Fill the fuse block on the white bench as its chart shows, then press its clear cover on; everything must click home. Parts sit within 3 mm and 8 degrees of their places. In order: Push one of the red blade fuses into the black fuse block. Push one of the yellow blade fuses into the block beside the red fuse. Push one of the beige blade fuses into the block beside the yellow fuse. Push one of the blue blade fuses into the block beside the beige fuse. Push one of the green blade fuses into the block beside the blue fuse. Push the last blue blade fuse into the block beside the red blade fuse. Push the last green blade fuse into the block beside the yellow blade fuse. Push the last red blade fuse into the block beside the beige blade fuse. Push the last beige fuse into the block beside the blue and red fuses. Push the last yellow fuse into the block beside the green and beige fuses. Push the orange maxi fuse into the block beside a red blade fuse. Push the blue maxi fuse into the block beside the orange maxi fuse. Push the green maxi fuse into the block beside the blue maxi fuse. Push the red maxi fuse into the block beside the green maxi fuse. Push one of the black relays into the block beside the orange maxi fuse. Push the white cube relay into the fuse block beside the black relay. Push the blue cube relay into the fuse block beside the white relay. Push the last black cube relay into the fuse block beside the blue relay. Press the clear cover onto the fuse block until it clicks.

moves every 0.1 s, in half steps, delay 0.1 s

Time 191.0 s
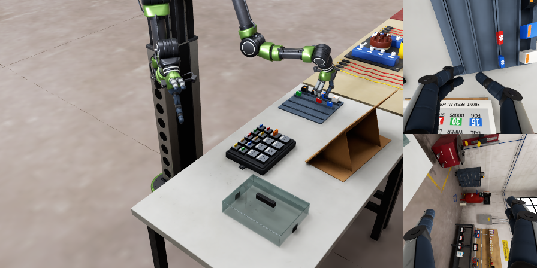C536 R472679541523517404504401483126t500425646i512574647m488574647e446711653 L639760685492600495582509557020t500519645i512482646m488482647e553706720

L571530566500456498500
L555546553502462500500
L532548534502474500500
L514538515
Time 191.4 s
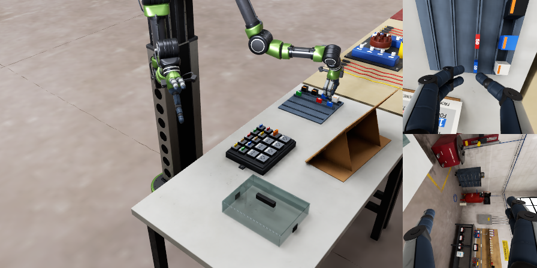C536 R472679541523517404504401483126t500425646i512574647m488574647e446711653 L650767694493600493567509574020t500519645i512482646m488482647e562702720

L503522505500496498500
L498512500
hold
hold
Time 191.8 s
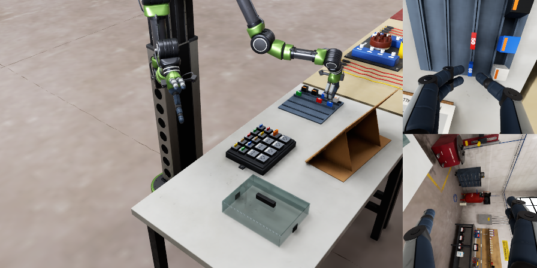C536 R472679541523517404504401483126t500425646i512574647m488574647e446711653 L650770695494600493565509575020t500519645i512482646m488482647e563702720

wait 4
L498498500
hold
hold
L498514500
L500530500
